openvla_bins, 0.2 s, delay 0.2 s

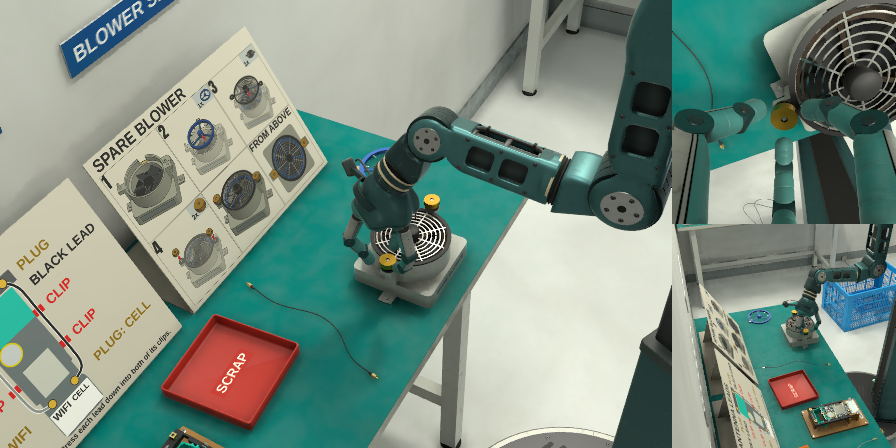R 80 47 1333, 7 70 71, 99 -10 1, 37, tips 0 -27 152, 23 13 152, -24 14 152. Camera 1076, -7 -71 -70

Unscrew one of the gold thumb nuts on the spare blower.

128 130 129 129 142 144 64 128 128 128 128 128 128 128 128 128
